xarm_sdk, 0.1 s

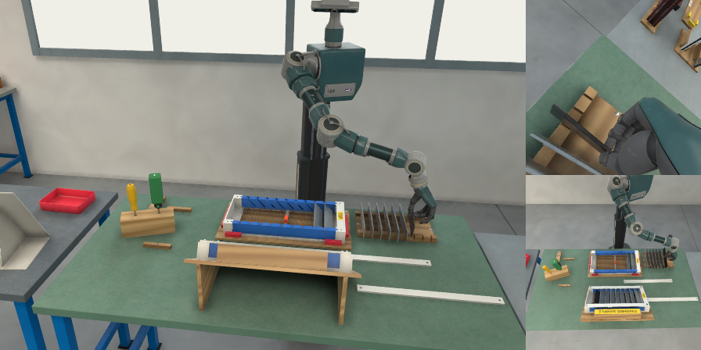R 540 170 60, -12 -32 -94, 36 87 -34, 0, tips 15 29 126, 20 41 116, 5 42 112, -12 68 121, -28 70 109. Base. Camera 1807 -749 926, -87 23 -43, 25 97 0
arm.set_servo_cartesian([540.2, 170.1, 60.2, -160.3, 0.7, 157.9])
arm.set_gripper_position(0)
arm.move_thumb(15.2, 29.4, 125.7)
arm.move_index(19.9, 41.5, 115.9)
arm.move_middle(5.0, 41.6, 111.8)
arm.move_ring(-12.1, 68.3, 121.4)
arm.move_little(-27.8, 69.8, 109.1)
base.move(0.0, 0.0, 0.0)

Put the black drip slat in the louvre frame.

arm.set_servo_cartesian([535.0, 155.4, 103.6, -160.9, 0.2, 158.4])
arm.move_thumb(17.2, 43.4, 119.7)
arm.move_index(19.9, 38.4, 112.0)
arm.move_middle(5.0, 40.2, 111.2)
arm.move_ring(-12.3, 68.3, 121.7)
arm.move_little(-27.7, 69.7, 109.0)
base.move(-0.2, 0.1, 0.0)
